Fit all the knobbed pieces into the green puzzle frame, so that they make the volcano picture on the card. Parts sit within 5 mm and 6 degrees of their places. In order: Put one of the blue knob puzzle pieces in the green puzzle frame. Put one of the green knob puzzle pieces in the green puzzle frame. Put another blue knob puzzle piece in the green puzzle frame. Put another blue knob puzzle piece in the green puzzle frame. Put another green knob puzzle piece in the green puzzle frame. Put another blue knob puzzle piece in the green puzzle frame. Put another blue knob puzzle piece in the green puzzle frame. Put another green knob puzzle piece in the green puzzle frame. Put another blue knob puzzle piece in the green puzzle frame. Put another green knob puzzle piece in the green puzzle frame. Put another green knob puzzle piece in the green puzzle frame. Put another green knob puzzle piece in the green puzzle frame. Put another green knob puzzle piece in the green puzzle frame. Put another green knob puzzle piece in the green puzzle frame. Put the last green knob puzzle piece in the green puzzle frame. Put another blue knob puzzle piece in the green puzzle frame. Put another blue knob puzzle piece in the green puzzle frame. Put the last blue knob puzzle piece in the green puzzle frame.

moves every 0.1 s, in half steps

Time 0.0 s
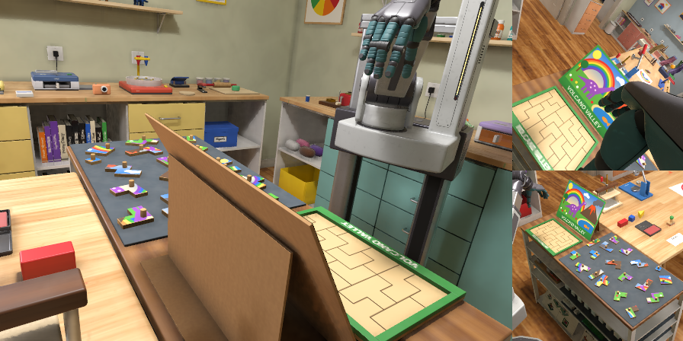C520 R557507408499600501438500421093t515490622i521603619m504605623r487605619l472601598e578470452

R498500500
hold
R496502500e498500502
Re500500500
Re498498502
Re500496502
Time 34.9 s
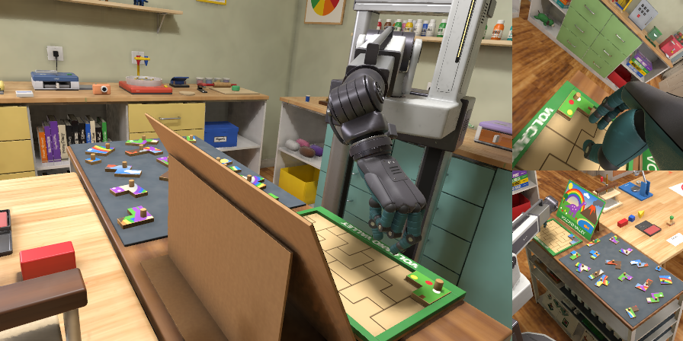C520 R555570376499600502552503414024t515528622i524567623m506567622r492532578l482532570e548516419

R456500525500538500500
R456500525500538500500
R458500524500536502500
R458500524500536502500
R456500525500538500500
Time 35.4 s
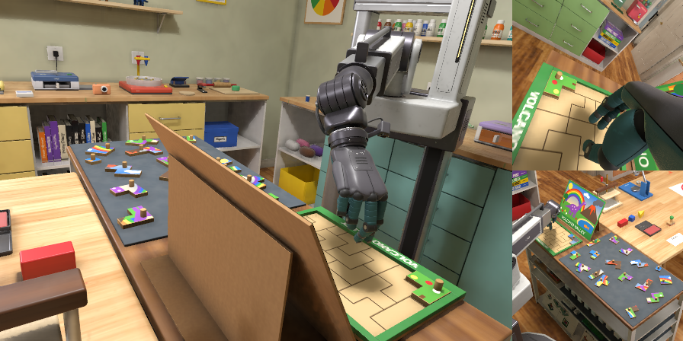C520 R546570382500600503523502403024t515528622i524567623m506567622r492532578l482532570e546516430

R456500525500538500500
R456500525500538502500
R456500525500538502500
R456500523500536500500
R456500523500536500500
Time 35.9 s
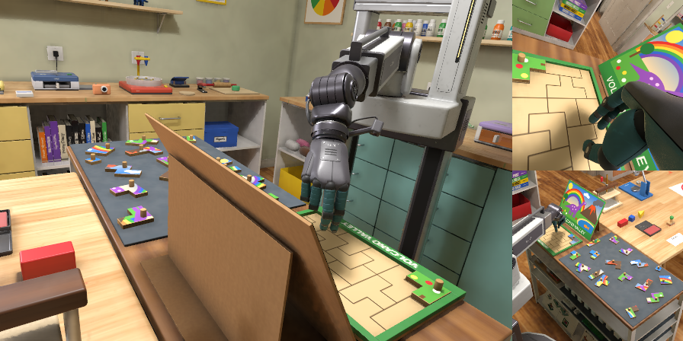C520 R533570389501600502484502401024t515528622i524567623m506567622r492532578l482532570e545516438

R458500522500538502500
R456500523500538502500
R456502523500538502500
R456502523500538502500
R456500523500538502500
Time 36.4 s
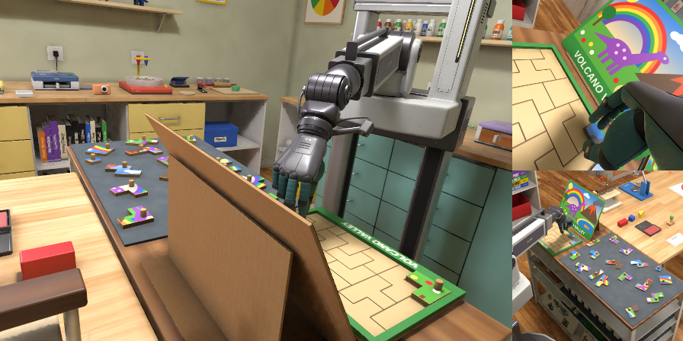C520 R522570395501600501451501413024t515528622i524567623m506567622r492532578l482532570e544516442

R456500521500538500500
R456500521500536500500
R456500521502536502500
R454500519502538502500
R453500517500538502500
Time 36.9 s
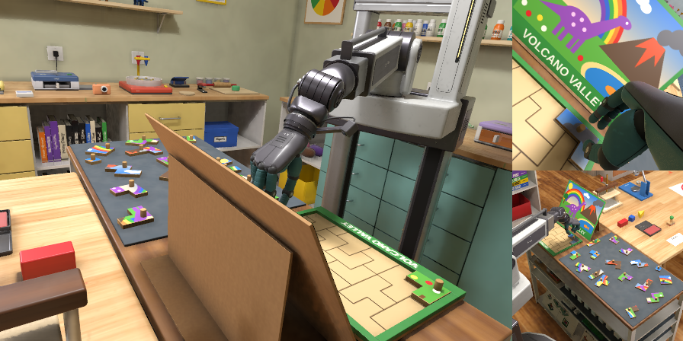C520 R510570401501600500424501435024t515528622i524567623m506567622r492532578l482532570e541516443

R453502517500538502500
R455502517502538500500
R453500517502538500500
R453500515502538502500
R453502515502538502500
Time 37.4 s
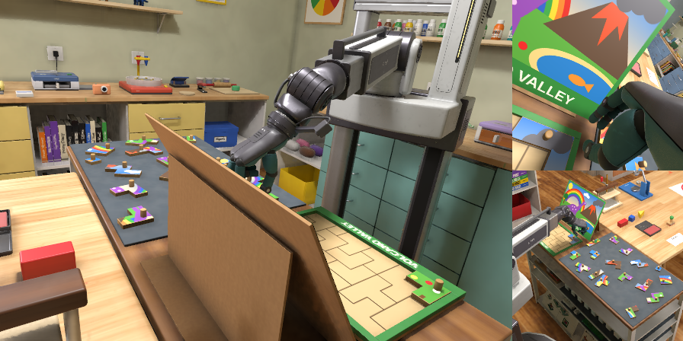C520 R498570406501600500406501465024t515528622i524567623m506567622r492532578l482532570e536516440

R453502513500538502500
R451500513500538500500
R451500511502538500500
R451504509502538502500
R452508507502534502500
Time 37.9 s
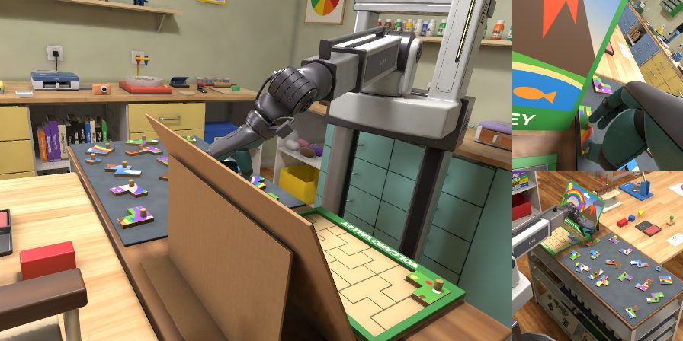C520 R486571409500600500400500500024t515528622i524567623m506567622r492532578l482532570e527517433

R458514506500530500500
R468520505500524500500
R480524504502516502500
R488520501
R496510498500502500500
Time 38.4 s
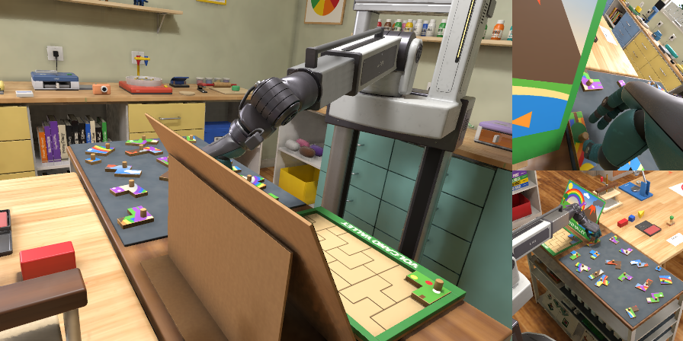C520 R479576410500600500402500519024t515528622i524567623m506567622r492532578l482532570e521521429

R498502500
hold
hold
R500508500
R502518500
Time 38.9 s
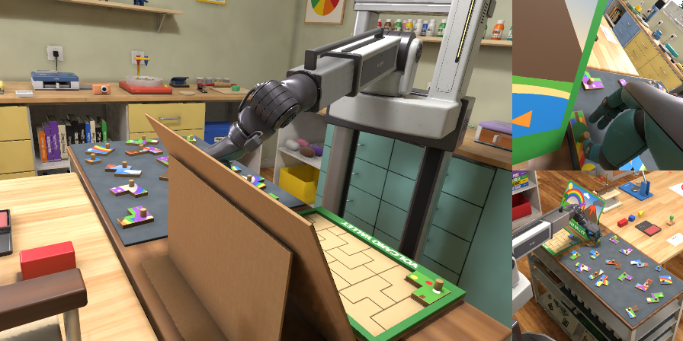C520 R479577411500600500402500519024t515528622i524567623m506567622r492532578l482532570e521522429

R502524500
R500524500
R500518500
R498512500
hold
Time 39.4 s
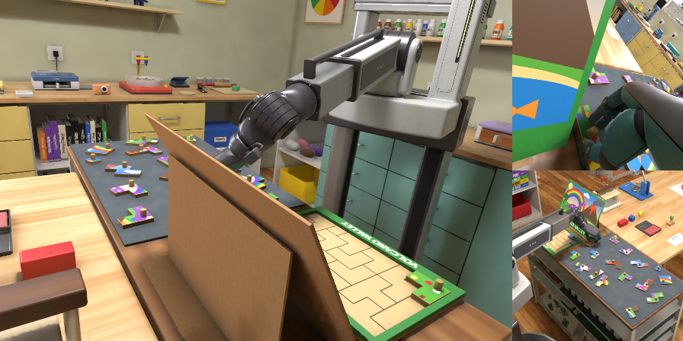C520 R479582411500600500402500519024t515528622i524567623m506567622r492532578l482532570e521526429

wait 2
R500500500t500503500i500498500m500498500
R500500498t500505500i500496500m500496500
Ri500496500
Rt500504500i500496499m500496500
Rt500504500i500496499m500496500
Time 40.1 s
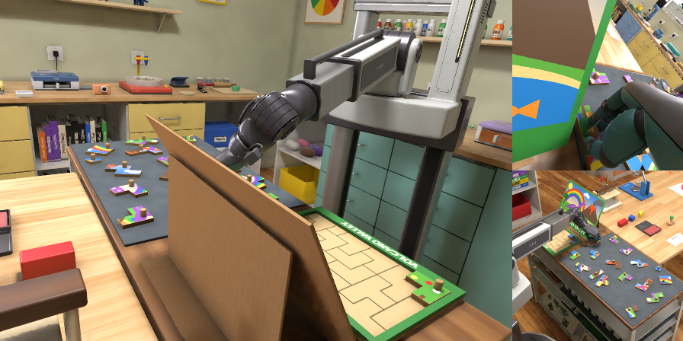C520 R479582410500600500402500519016t515532622i524563623m506563622r492532578l482532570e521526428

Rt500504500m500496500
Rt500504500i500499500m500496500
Rt500504500m500496500
Rt500504500m500496500
Rt500499500m500501500
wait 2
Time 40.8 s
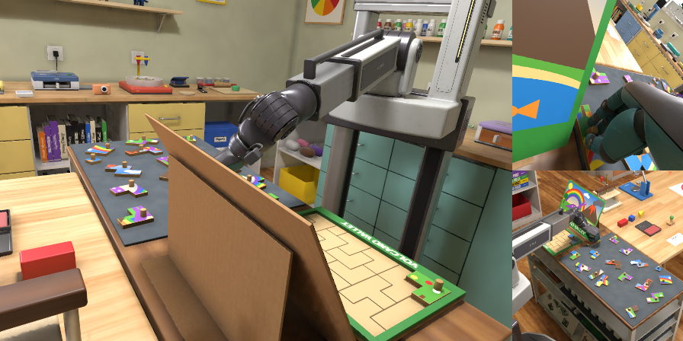C520 R479582410500600500402500519008t515536622i524560622m506558623r492532578l482532570e521526429

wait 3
Rt500504499i500503501m500499500
Rt501505498i500502500m500498499r500499497l501500498
Rt500503500i500501500m500497500r499500500l500500501
Ri500497499m500496500l500500501
Rt500498501i500498500
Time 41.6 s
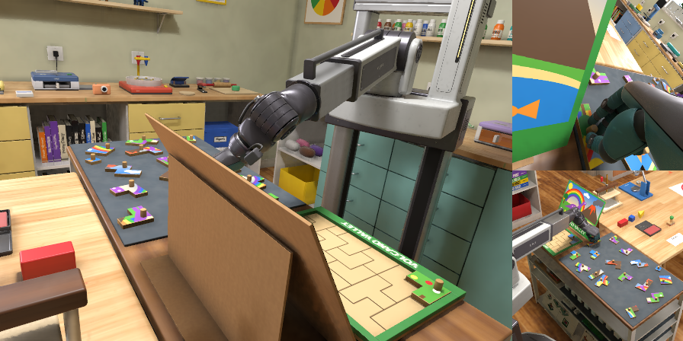C520 R479582410500600500402500519005t515539622i524562622m506556623r491531578l481532570e521526429

Ri500503501m500495500
Rt501504498i499502500m500500499r500500499l501500500
Rt500506498i499500500m500499499r501499496l501500497
Rl502499497
R498492500i500498500r500499496l501499497
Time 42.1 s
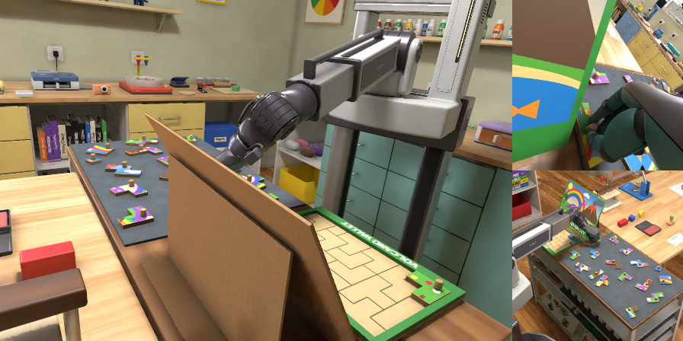C520 R479582410500600500402500519003t515541621i523564623m506553622r492531575l482532568e521526429

R498474500t501502500r500499496l501500497
R509458505500498500500i500497499r500499496
R528452513500494500500
R553458525500484500500
R576470532500474500500t501503499
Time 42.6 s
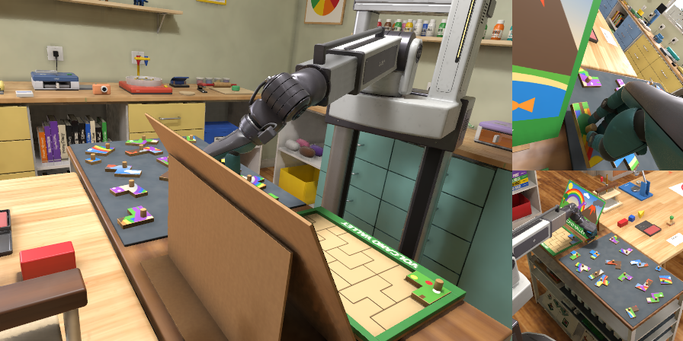C520 R485572413500600500401500514002t515541622i524563623m506553622r492530572l482531565e527518433

R588484531500468498500
R587494521500464498500
R577498508500462498500
R568500497500462498500
R555500486500462500500
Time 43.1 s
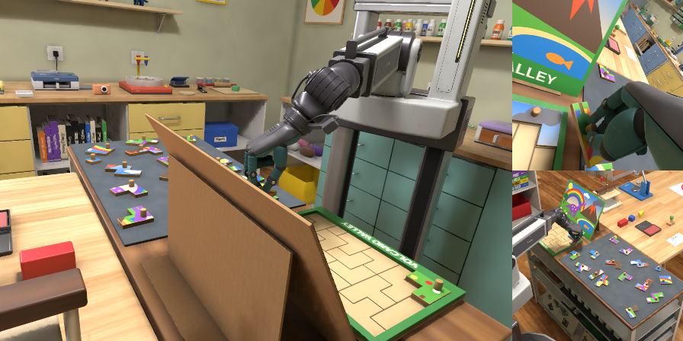C520 R507570417500600500402500481002t515541622i524563623m506553622r492530572l482531564e546515447

R546502477500462500500
R539502470500462498500
R535500464500464498500
R530500461500462498500
R524500457500462498500
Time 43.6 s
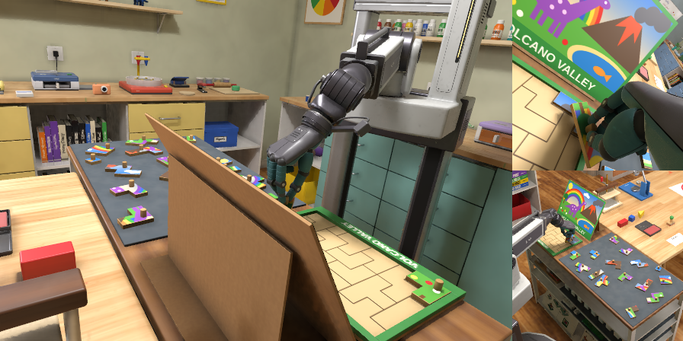C520 R518570409500600501414500448002t515541622i524563623m506553622r492530572l482531564e551515448

R519500454500462498500
R517500452498462498500
R515500452498462498500
R513498450500462500500
R511500449500462500500
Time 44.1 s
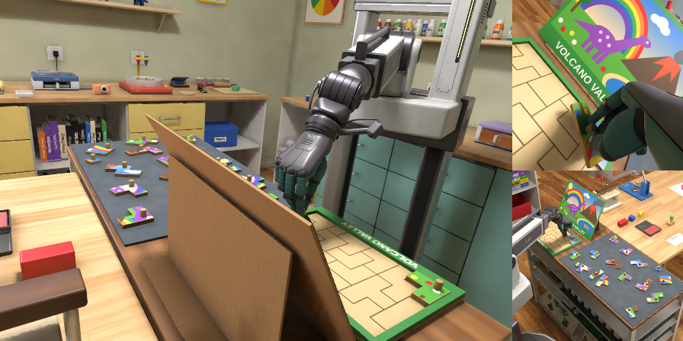C520 R524570396500600501438501422002t515541622i524563623m506553622r492530572l482531564e549515442

R511500449498462498500
R509500451498462498500
R507500451500462498500
R507500451500462498500
R509500453500462498500
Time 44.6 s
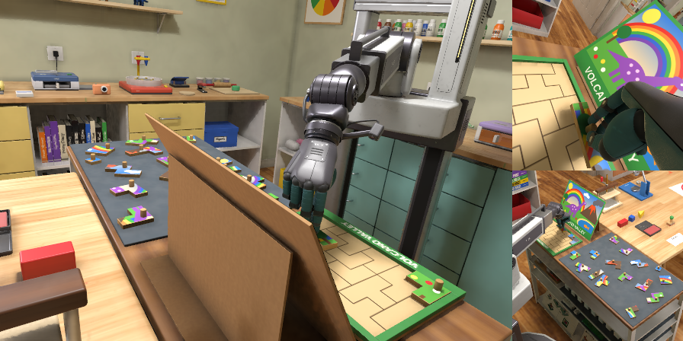C520 R527570383500600501469501405002t515541622i524563623m506553622r492530572l482531564e543516432

R509500455500462498500
R507500455500462498500
R507500455498462498500
R510500459498462498500
R512500461500462498500
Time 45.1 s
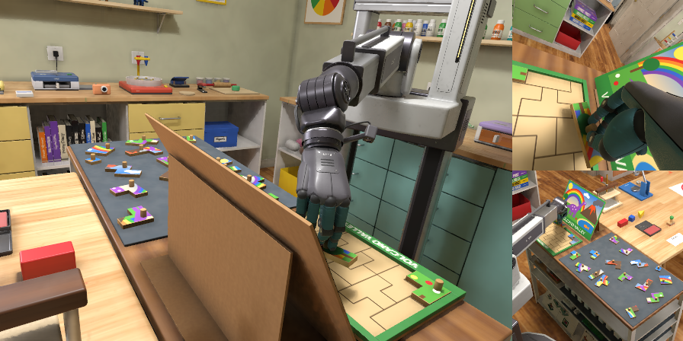C520 R530570371499600501504501400002t515541622i524563623m506553622r492530572l482531564e537516420

R512500461500462498500
R512500465500462498500
R513500469500462498500
R515500470500462500500
R515500472500462500500
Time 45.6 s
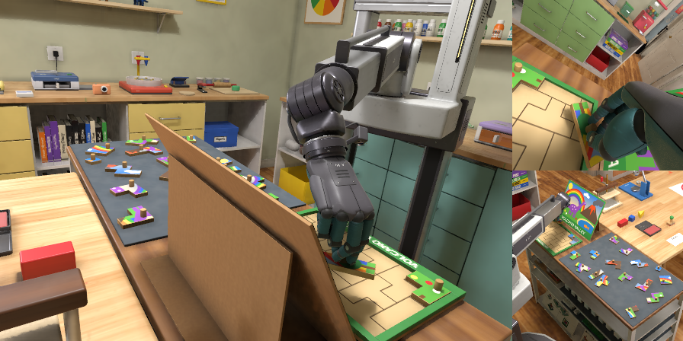C520 R534570362499600501539501408002t515541622i524563623m506553622r492530572l482531564e532516408

R517500474500464498500
R520500476500464498500
R522498480500462500500
R522498482500462500500
R522500484500462498500
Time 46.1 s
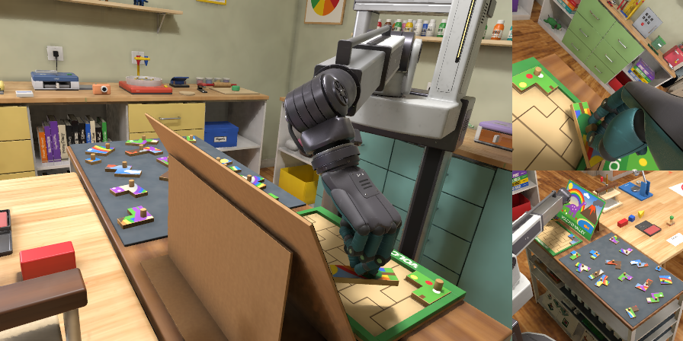C520 R540570355499600501568501427002t515541622i524563623m506553622r492530572l482531564e530516395

R525500487500462498500
R527498491500462500500
R527498493500464500500
R530500495500464500500
R532502499502462498500
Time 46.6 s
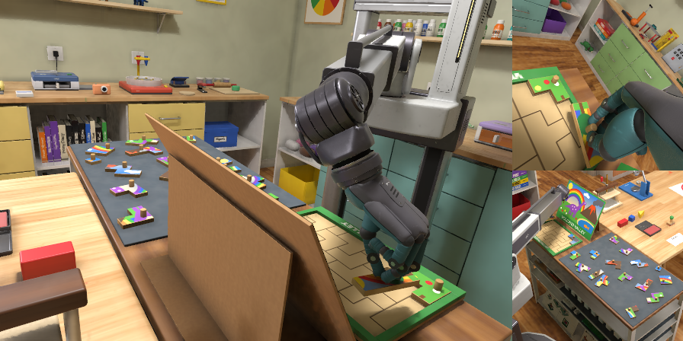C520 R548570353498600500589501455002t515541622i524563623m506553622r492530572l482531564e532517385

R530506501502464498500
R528514503500468500500
R522520504500476500500
R514522503500484500500
R506518501
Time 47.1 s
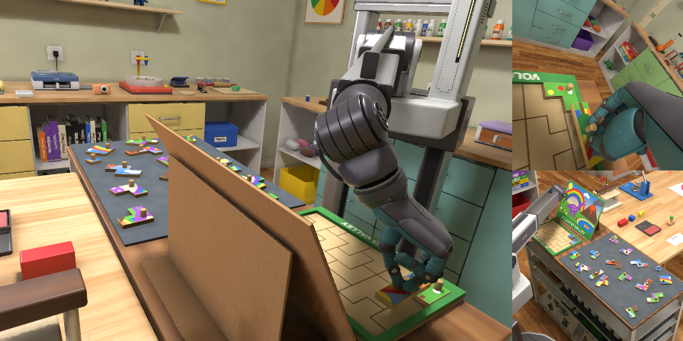C520 R555574353499600500598501479002t515541622i524563623m506553622r492530572l482531564e536520378

hold
hold
hold
hold
R496506498498506502500
R494512499494510505500
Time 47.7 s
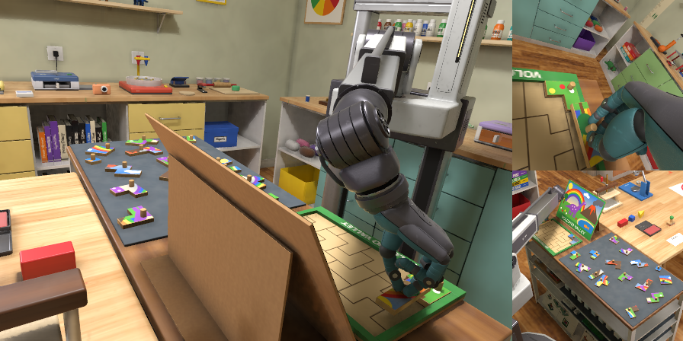C520 R555576353498600499598502478002t515541622i524563623m506553622r492530572l482531564e537521379

R496516498494508505500
R498518500
R498518500
R498516500
R502510500
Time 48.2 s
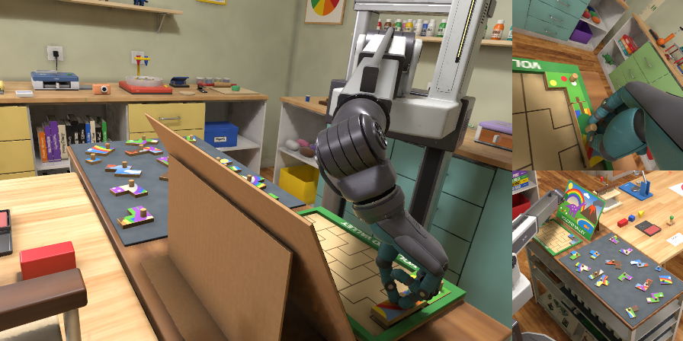C520 R554580353496600497597503475002t515541622i524563623m506553622r492530572l482531564e538525380

R508506499
R506504499
R502504500
Rt502503499i499498500l501500500
hold
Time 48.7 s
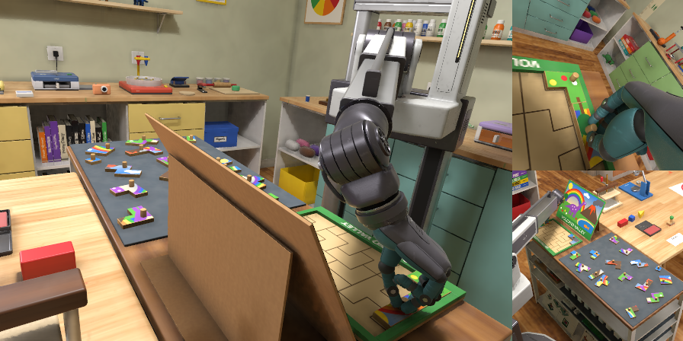C520 R556582352496600497597504475002t515541622i524563623m506553622r492530572l482531564e539526380

hold
Rt501502499i500499500
Rt500501500i501500500r500500501l500500501
Rt500499500i500501500m500501500r500500501l500500501
Rr500501500l500501500
Rt500499500i500502500m500502500r500500499l500500499
Rt500499500i500502500m500502500
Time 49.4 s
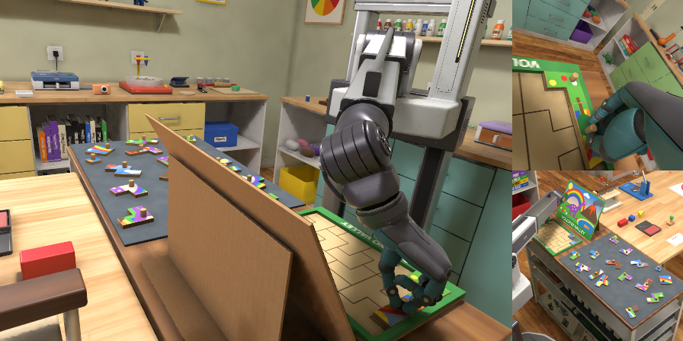C520 R556582352496600497597504475005t515539622i523564623m506554622r492530572l482532564e539526380

Rt500495500i500505500m500506500l500500501
Rt500490500i500508500m500511501r499501503l500501502
Ri500506500m500510501
Ri500503500r500501503l500501502
Ri500499500m500503500r500501503l500501502
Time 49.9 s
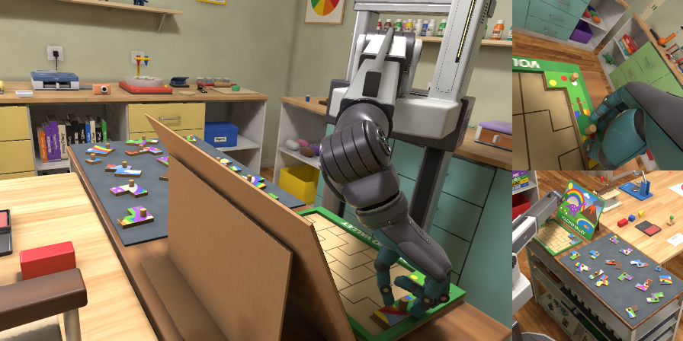C520 R556582352496600497597503475025t515529622i524572623m506566623r492531575l482532566e539526380

Rr500500503l500500504
R498490502i500498500
R498474502i500498500l501500503
R491462513500502500500i500497500
R479456532500504500500i500497500
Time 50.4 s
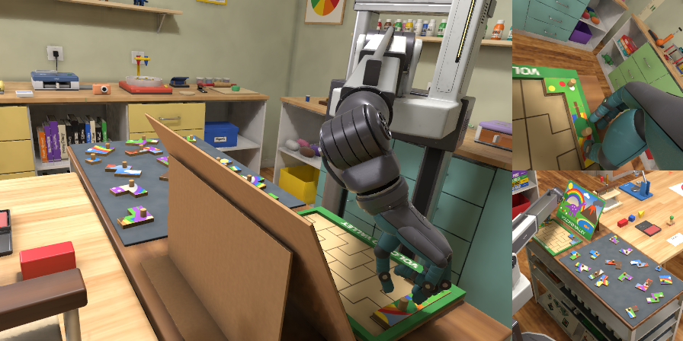C520 R555576354496600497596504474024t514529622i524568623m506567623r491531578l482532570e538522382

R466460556500506498500l500500501
R453472575502510498500
R447486588502510498500
R445494590502510500500
R445498590502512500500
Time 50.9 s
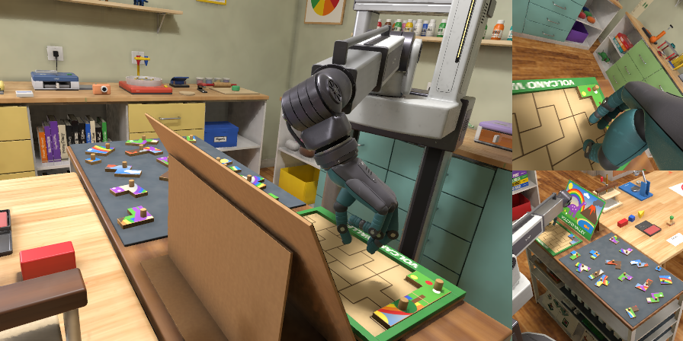C520 R543570376496600498594503465023t514529622i524567623m506567623r491531578l482532570e530517402

R445500590502512500500
R445500592502510500500
R445500592502510500500
R445500590502510498500
R445500590502510498500
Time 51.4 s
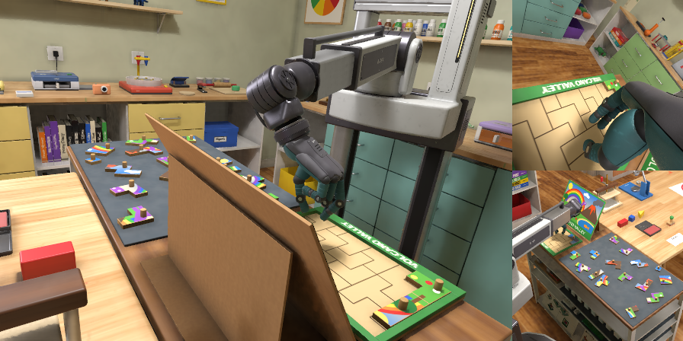C520 R529570400498600498590501456023t514529622i524567623m506567623r491531578l482532570e519516427

R445500590502512500500
R445500590502512500500
R445500590502510500500
R445502590502510500500
R445502590502510500500
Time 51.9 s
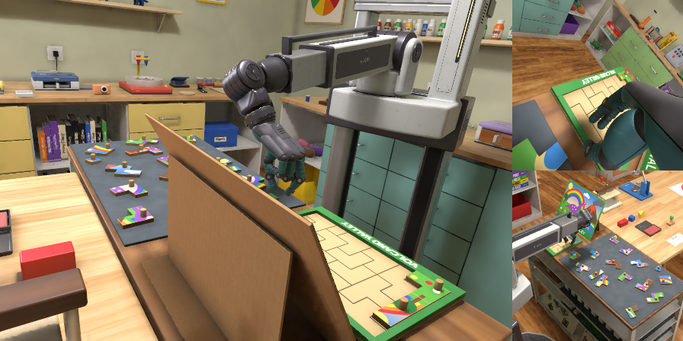C520 R515571425498600499585501447023t514529622i524567623m506567623r491531578l482532570e509516452

R445500590502510500500
R445500590502510500500
R445502590502512500500
R445502590502512500500
R445500588502510500500
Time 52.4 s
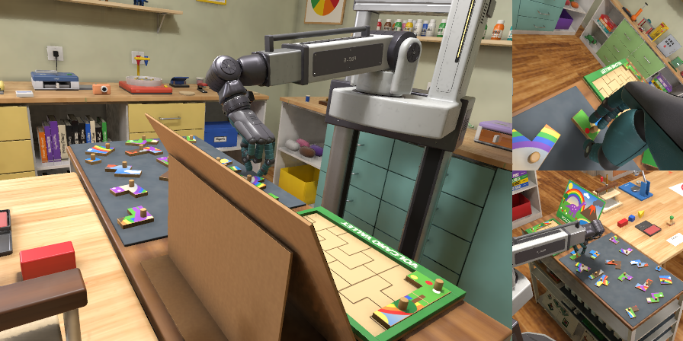C520 R501570450499600499578500438023t514529622i524567623m506567623r491531578l482532570e500516475

R443500588502510500500
R443502590502510500500
R445502590502512500500
R445500590502512500500
R445502590502510500500
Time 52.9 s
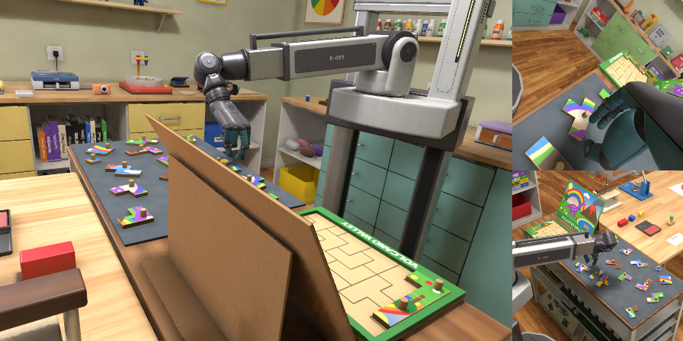C520 R487570475499600499571500430023t514529622i524567623m506567623r491531578l482532570e489516497

R443506588502510500500
R448510582504510500500
R455516571504508500500
R465522552502506500500
R477524531
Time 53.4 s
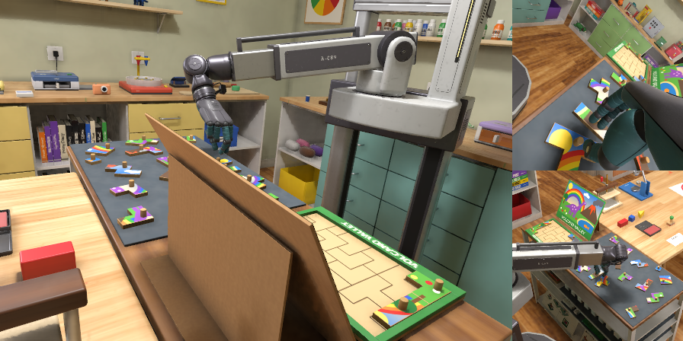C520 R477574492500600499566499425023t514529622i524567623m506567623r491531578l482532570e480519515

R489518513502502500500
hold
hold
hold
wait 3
R500502498
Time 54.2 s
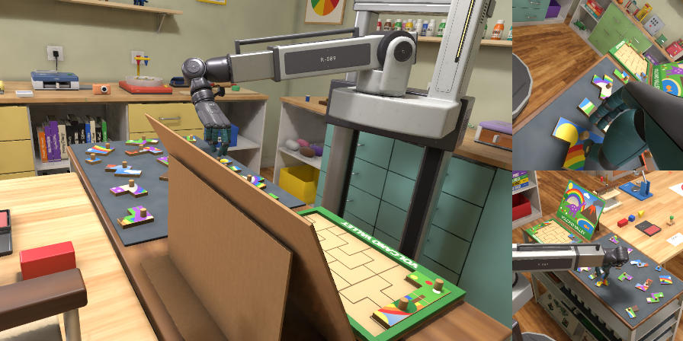C520 R475576494500600500566500424023t514529622i524567623m506567623r491531578l482532570e479521516

hold
R500500498
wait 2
R500508500
R500516500
R500522500
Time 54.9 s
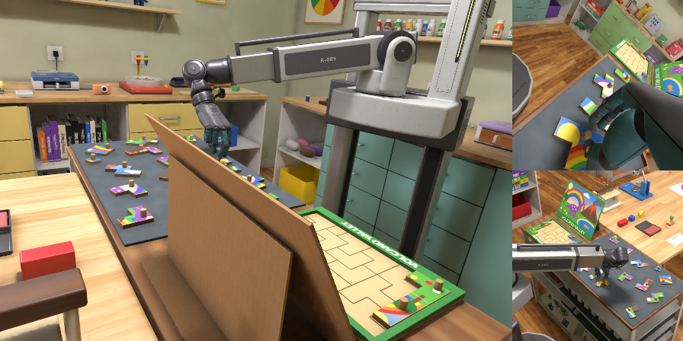C520 R476578494500600500565500424023t514529622i524567623m506567623r491531578l482532570e479523516

R498522500
R498518498
R500512498
hold
hold
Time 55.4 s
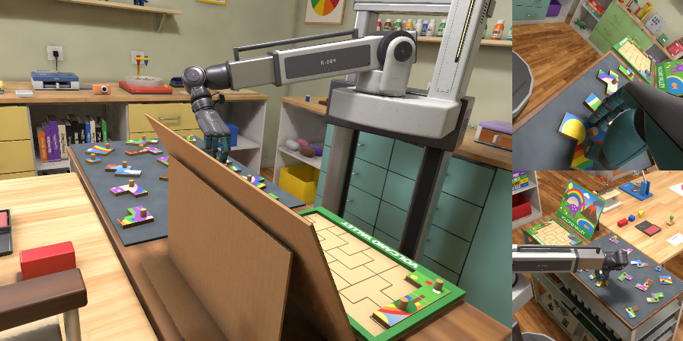C520 R476582495500600500566500424023t514529622i524567623m506567623r491531578l482532570e479526516

hold
Rt501503500i500497500m500497500
Rt501505500i500495500m500495500
Ri500495499
Rt500504500i500495499m500495500
Rt500504500m500495500
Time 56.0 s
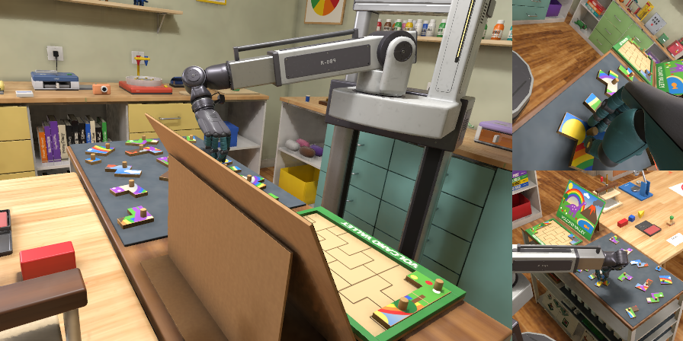C520 R476582495500600500566500424011t515534622i524560622m506561623r491531578l482532570e479526516

Rt500504500i500499500m500495500
Rt500504500m500495500
Rt500504500m500495500
Rt500499500i500499500m500500499
Rm500501500
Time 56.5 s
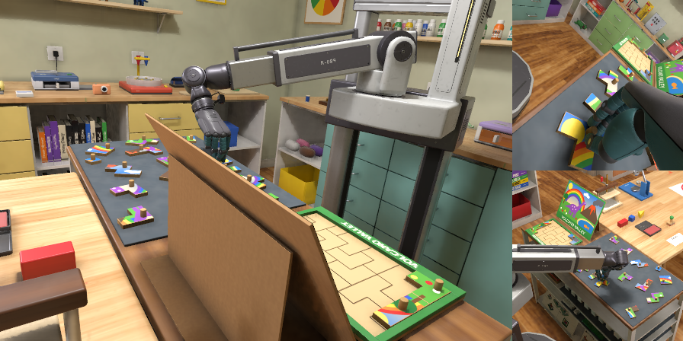C520 R476582495500600500566500424007t516537622i524560622m506557623r491531578l482532570e479526516

Rt500503499i500503500m500498499
Rt500506498i500502500m500496499r500500497l501500498
R498492500r500499496l501499497
R498474500r500499496l501499496
R503460488500504500500i499498500r500499496
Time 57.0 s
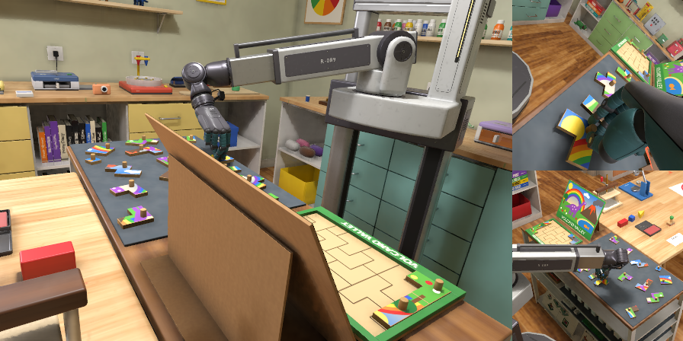C520 R476578495500600500565500424003t515540621i524563623m506553622r492530575l482531567e479524516

R509452467500510500500i499497500r500499496l501500498
R514458442500520500500
R521470415500528500500t500502500l501500499
R528484401500534500500r500500498
R533494394500538500500m500500501
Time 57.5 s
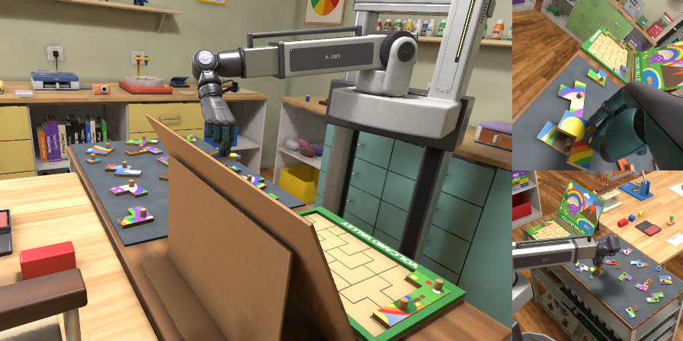C520 R481570475500600501546501411003t515539622i523562623m506553622r492530572l483531564e487516506

R536498396498540500500t501503499
R537500396498538500500
R541502395498538500500
R544502397498538500500
R546500399498538500500
